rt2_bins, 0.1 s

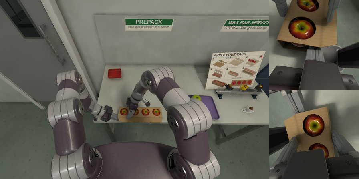R 403 40 69, -19 33 -92, 98 -2 -21, 94. L 368 115 29, -8 -77 -64, -100 2 10, 5. Base. Head 0 53. Camera 17 1 843, 60 0 -80, 0 -100 0

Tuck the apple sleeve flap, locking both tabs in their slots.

0 128 128 127 128 123 128 0 128 128 128 128 128 128 235 128 128 128 128 128
